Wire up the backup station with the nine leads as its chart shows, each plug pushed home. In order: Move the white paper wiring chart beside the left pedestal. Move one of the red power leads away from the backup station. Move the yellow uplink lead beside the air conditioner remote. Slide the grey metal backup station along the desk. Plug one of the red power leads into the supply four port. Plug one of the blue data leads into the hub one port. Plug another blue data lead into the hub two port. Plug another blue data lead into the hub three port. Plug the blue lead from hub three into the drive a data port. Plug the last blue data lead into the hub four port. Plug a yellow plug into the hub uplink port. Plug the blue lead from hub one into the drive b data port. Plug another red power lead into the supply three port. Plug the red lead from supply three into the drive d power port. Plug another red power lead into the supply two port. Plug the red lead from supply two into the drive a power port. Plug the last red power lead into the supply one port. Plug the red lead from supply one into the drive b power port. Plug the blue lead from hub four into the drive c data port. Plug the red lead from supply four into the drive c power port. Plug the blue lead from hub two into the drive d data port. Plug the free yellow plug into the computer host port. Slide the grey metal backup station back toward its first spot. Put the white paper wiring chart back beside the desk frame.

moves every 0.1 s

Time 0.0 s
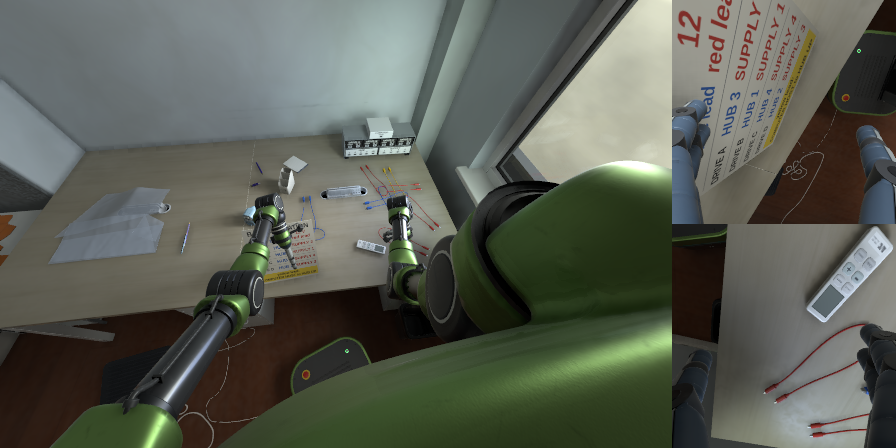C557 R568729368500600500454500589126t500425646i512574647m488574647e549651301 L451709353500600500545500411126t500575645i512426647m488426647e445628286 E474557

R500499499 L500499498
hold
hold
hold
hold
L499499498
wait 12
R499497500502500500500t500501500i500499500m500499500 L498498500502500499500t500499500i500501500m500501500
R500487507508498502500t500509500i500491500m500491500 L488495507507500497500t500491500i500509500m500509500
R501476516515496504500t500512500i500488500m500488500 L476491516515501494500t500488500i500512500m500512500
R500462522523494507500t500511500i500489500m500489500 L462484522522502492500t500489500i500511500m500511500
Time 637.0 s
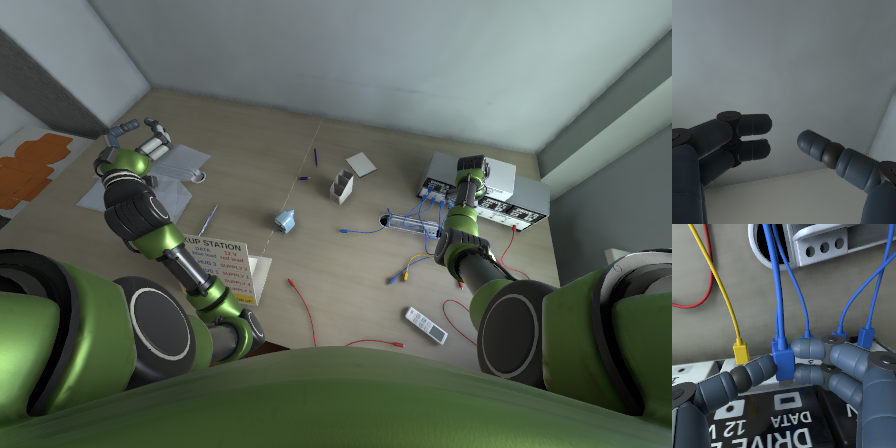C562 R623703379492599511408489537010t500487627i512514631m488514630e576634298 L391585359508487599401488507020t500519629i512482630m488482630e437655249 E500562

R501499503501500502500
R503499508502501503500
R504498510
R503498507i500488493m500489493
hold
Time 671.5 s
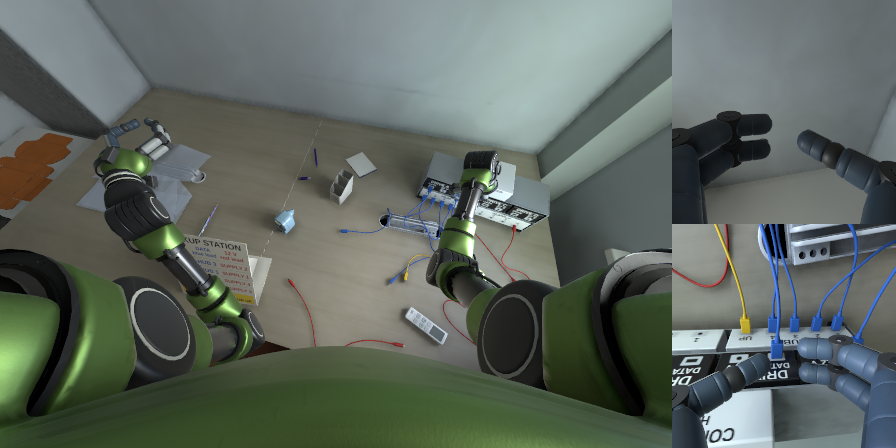C562 R621682375498597524404491527021t500481630i512519631m488519631e571643286 L391585359508487599401488507020t500519629i512482630m488482630e437655249 E500562

R491430487524493494500
R492428485528491494500
R494428484531490494500
R494427484533489493500
R494427485534489493500
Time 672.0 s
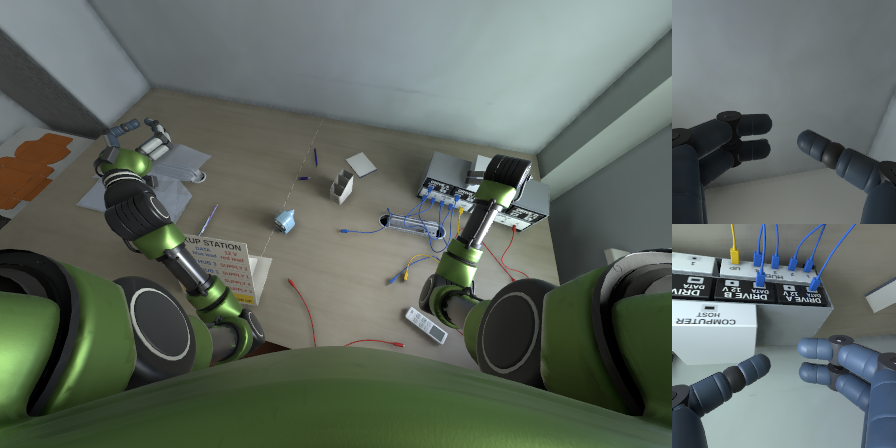C562 R618649371500578563401492510021t500481630i512519631m488519631e566651270 L391585359508487599401488507020t500519629i512482630m488482630e437655249 E500562

R493427486535490492500
R492427488536491492500
R491427489537492493500
R490427490536494494500
R488429489536495494500
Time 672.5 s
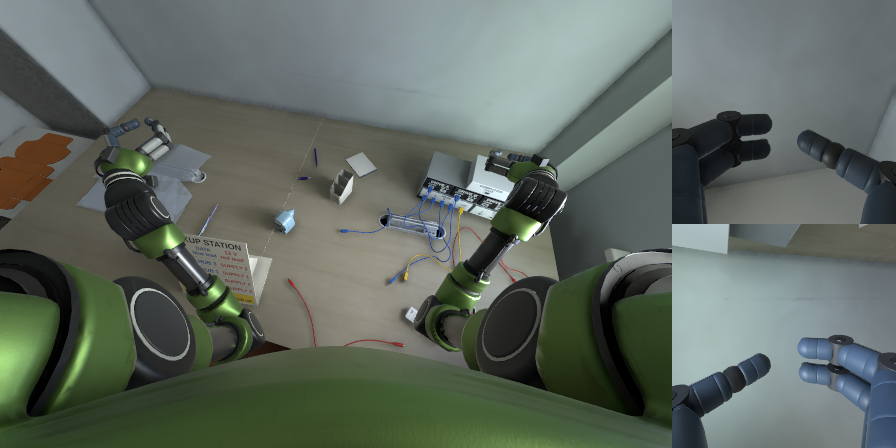C562 R615615366496535594400502495021t500481630i512519631m488519631e562654258 L391585359508487599401488507020t500519629i512482630m488482630e437655249 E500562

R486433488534496495500
R485439488532496496500
R486448488527496497500
R488460489521497498500
R492477493513498499500
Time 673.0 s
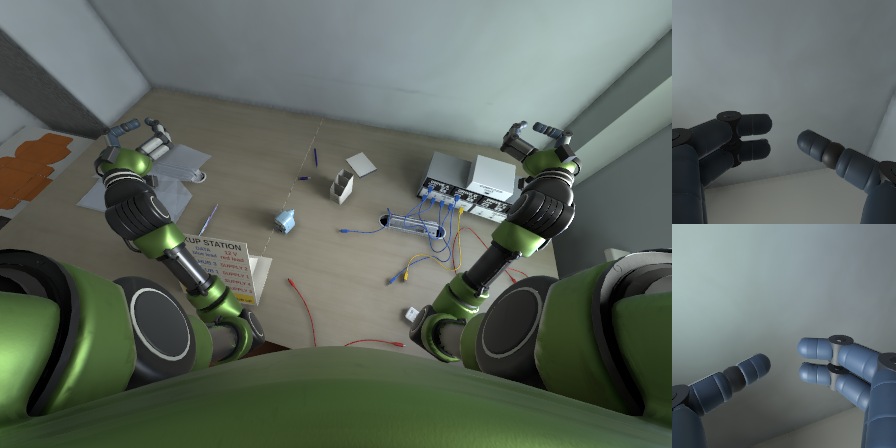C562 R609589362491492599401511492021t500481630i512519631m488519631e559655252 L391585360508487599401489507020t500519629i512482630m488482630e437655250 E500562

hold
hold
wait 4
R499500499
hold
hold
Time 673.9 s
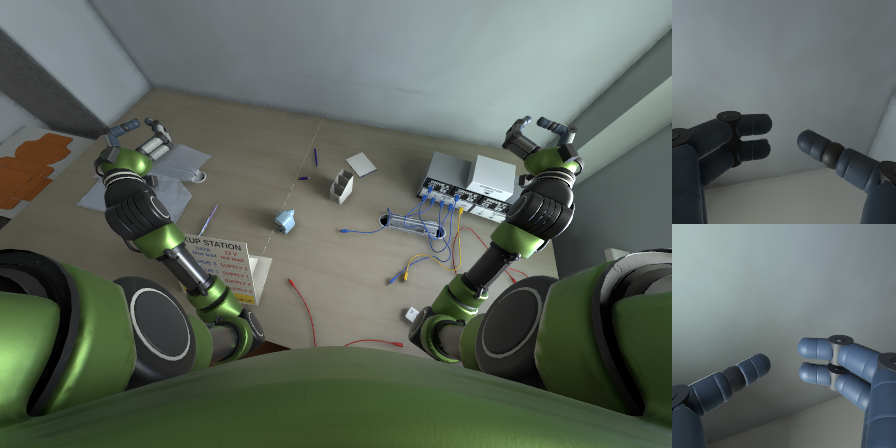C562 R609586361490486599401512492021t500481630i512519631m488519631e559655252 L391585360508487599401488507020t500519629i512482630m488482630e437655249 E500562

hold
R498499499 L497500498
R498494499e505493507 L497495498e499493505
R498486499e505484507 L497486498e499485504
R499477498e506476508 L497478498e499477505
R499470498e508473510 L497471498e497474508
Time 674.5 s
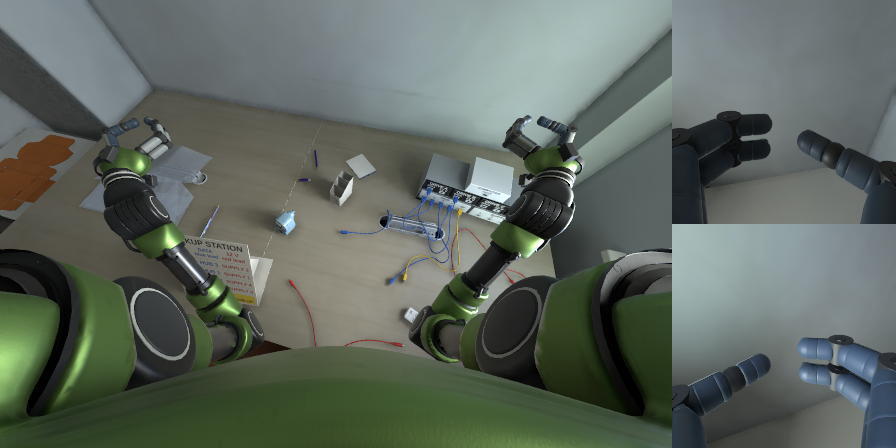C562 R609586362490486599401512492021t500481630i512519631m488519631e559655252 L391585359508487599401488507020t500519629i512482630m488482630e436655250 E500562

R499468498e508473511 L497470498e497473509
R498471499e507473510 L498472498e498474507
R498475499e505474507 L498476498e499474505
R498477498e505474506 L497478498e500475504
R498477498e504474506 L497478498e500475504
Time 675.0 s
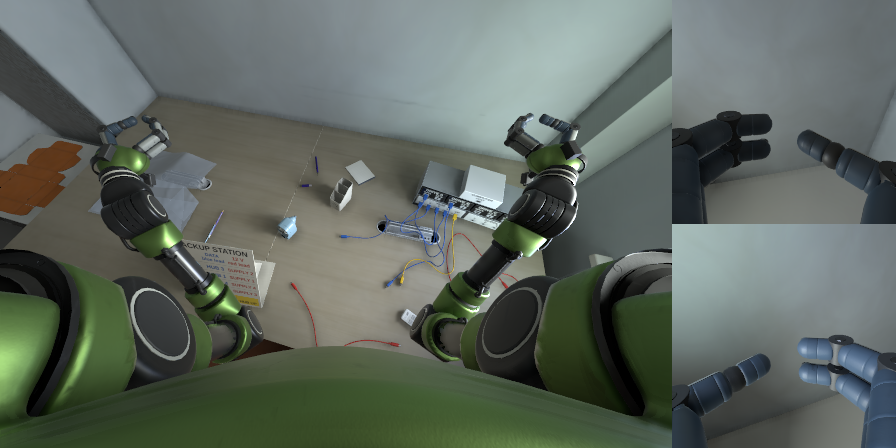C562 R609584361490486599401512492021t500481630i512519631m488519631e560655253 L391584359508487599401488507020t500519629i512482630m488482630e436655250 E500562

R498481498e503475503 L497482498e502475501
R498488498e503482503 L497490498e502482500
L497497498
hold
hold
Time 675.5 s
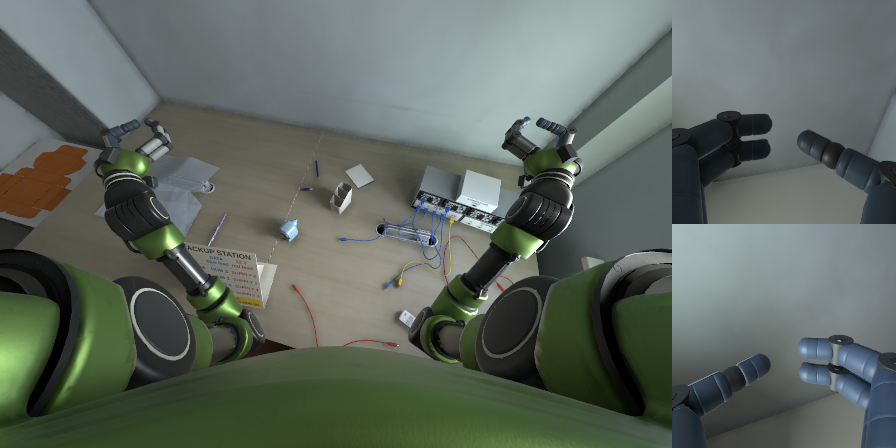C562 R608586361490486599401512492021t500481630i512519631m488519631e558655251 L391585359508487599401489507020t500519629i512482630m488482630e437655249 E500562

B501499500
B502493493
R499500499 B504481479
B506467463
B508457452
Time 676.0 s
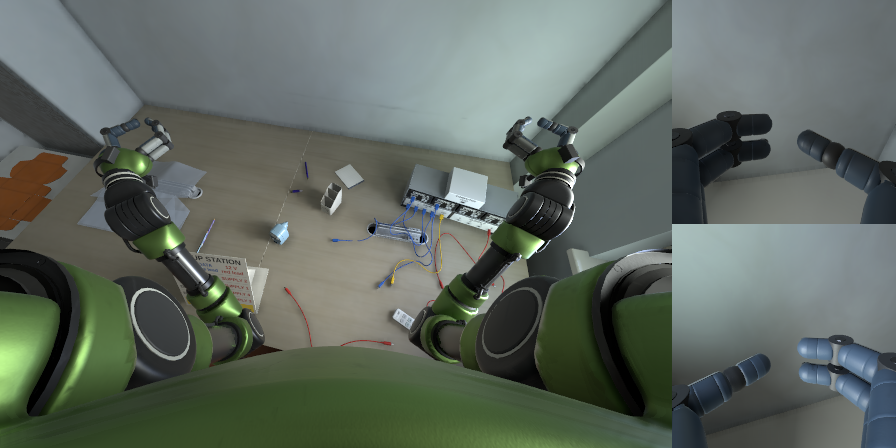C562 R610585361490486599401512492021t500481630i512519631m488519631e563655252 L393586359508487599401489507020t500519629i512482630m488482630e441655249 E500562

B508452445
B506453444
B506458451
B506468463
B504482479
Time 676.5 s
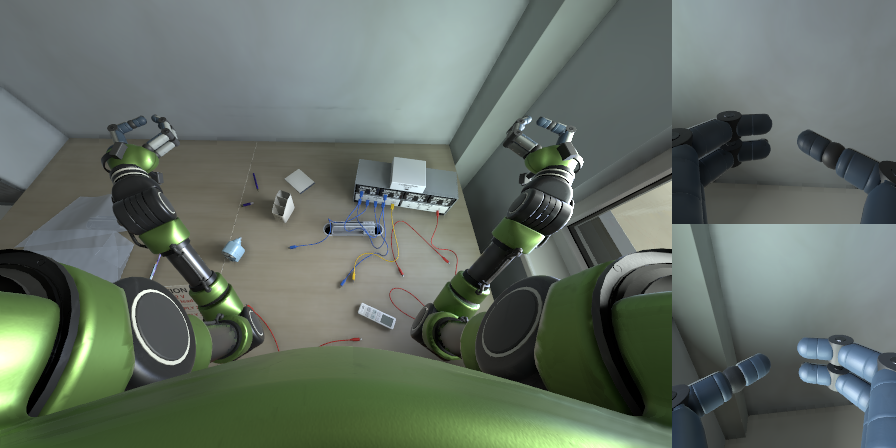C562 R612587365490486599401511492021t500481630i512519631m488519631e563655257 L394585363508487599401488507020t500519629i512482630m488482630e440655256 E500562

hold
hold
hold
hold
hold
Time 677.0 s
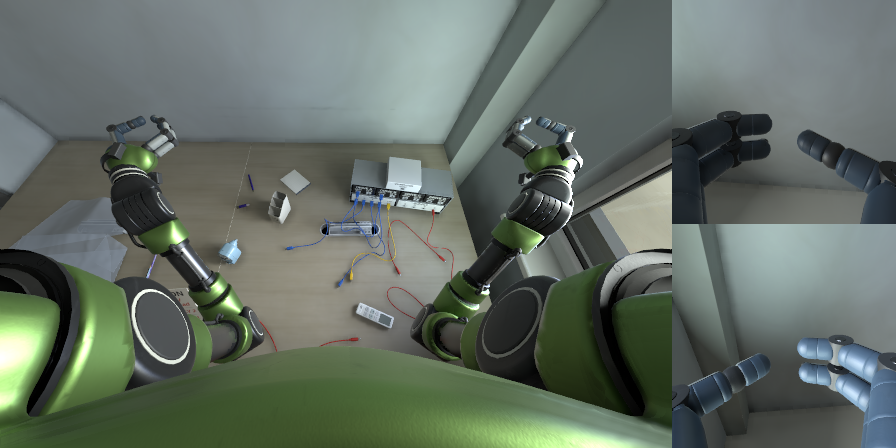C562 R612585365490486599401512492021t500481630i512519631m488519631e566655258 L394586363508486599401489507020t500519629i512482630m488482630e442655255 E500562

hold
hold
hold
hold
L497500497
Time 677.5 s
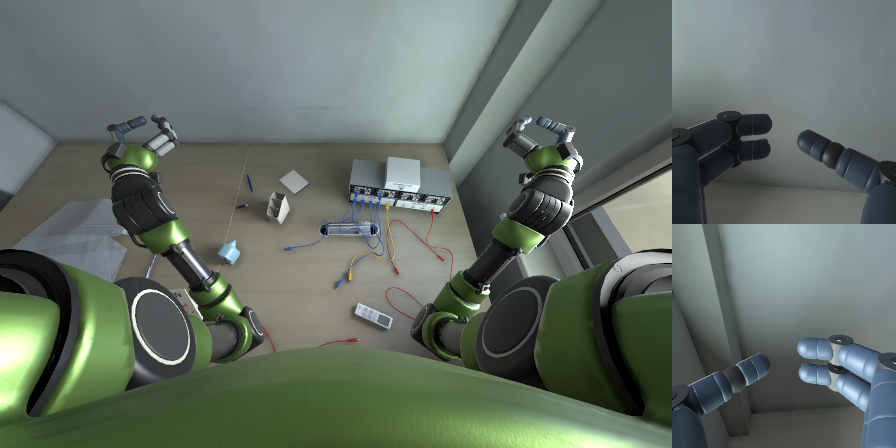C562 R612586365490486599401512492021t500481630i512519631m488519631e564655257 L394585363508487599401489507020t500519629i512482630m488482630e440655254 E500562

hold
hold
R501510506500496508500t500498500i500501500m500502500
R499521512501493516500
R497530517501490525500m500501500
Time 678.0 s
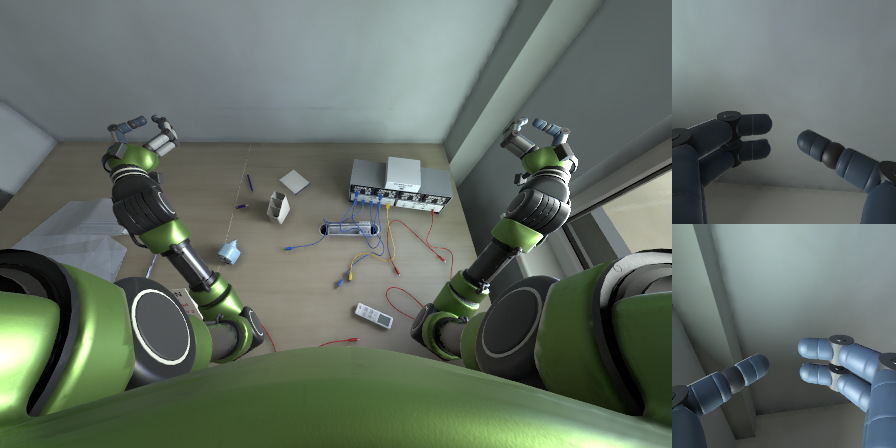C562 R612589367487485598401503488023t500479630i512520631m488520631e564655257 L394586363508487599401489507020t500519629i512482630m488482630e440655254 E500562

R496535519501489531500i500501500
R497535518501488535500
R498534516502488538500
R501528513502490540500
R502522510502491540500
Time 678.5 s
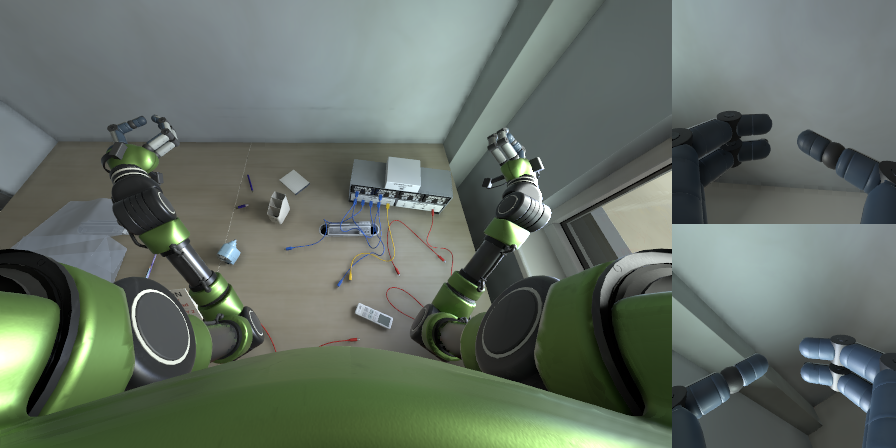C562 R610603375481475595414458472025t500479630i512520631m488520631e564655257 L394586363508487599401489507020t500519629i512482630m488482630e440655254 E500562

R504514506502492540500
R505507502502492541500
R506497499501493541500
R507488495501494541500
R506478490499494541500
